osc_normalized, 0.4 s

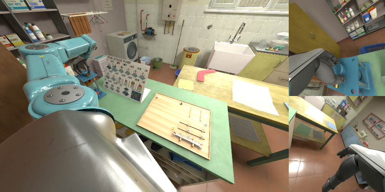R 371 -450 1142, 0 0 -100, 97 -24 0, 96, tips 15 -12 123, 21 106 124, 4 106 125. L 119 814 1090, 0 -1 -100, 84 -54 1, 37, tips 15 -21 125, 24 -73 126, 6 -73 125. Base. Head 53 45. Camera 89 66 1459, 43 57 -70, 80 -60 0

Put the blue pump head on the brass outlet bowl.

[0.000, 0.000, 0.000, 0.000, 0.000, 0.000, -1.00, 0.000, 0.000, 0.000, 0.000, 0.000, 0.000, 0.000, 0.000, 0.000, -0.062, 0.085, -0.073, -0.005, 0.003, 0.099, 0.55, 0.000, 0.000, 0.000, 0.000, 0.000, 0.000, 0.000, 0.000, 0.000, 0.000, 0.000, 0.000, 0.000, 0.000]
